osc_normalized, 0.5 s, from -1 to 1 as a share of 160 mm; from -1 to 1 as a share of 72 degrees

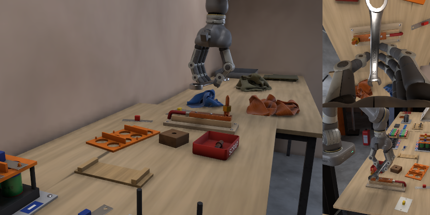R 530 -170 153, 5 0 -100, 100 2 5, 19, tips 0 -27 175, 30 15 177, 0 15 178, -30 16 178. Camera 158 736 286, 51 -83 -23, -85 -53 1

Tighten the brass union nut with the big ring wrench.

[-0.013, -0.330, -0.083, 0.003, -0.005, 0.134, 0.94, 0.000, 0.000, 0.000, 0.000, 0.000, 0.000, 0.000, 0.000, 0.000, 0.000, 0.000, 0.000]
